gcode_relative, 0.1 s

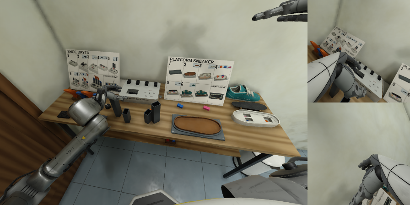R 475 -456 564, 93 22 -30, 24 -97 4, 104, tips 9 -10 133, 25 112 135, 7 113 135, -11 113 131. L 617 38 217, 35 -78 -51, -91 -41 -1, 57, tips 13 -14 134, 26 -87 135, 7 -88 135, -11 -43 71. Base. Camera 132 -20 632, 67 -16 -73, -23 -97 0

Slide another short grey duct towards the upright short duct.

T2 G91 G1 X-3.2 Y-5.4 Z2.1 A2.0 B0.3 C-3.7 S57.1
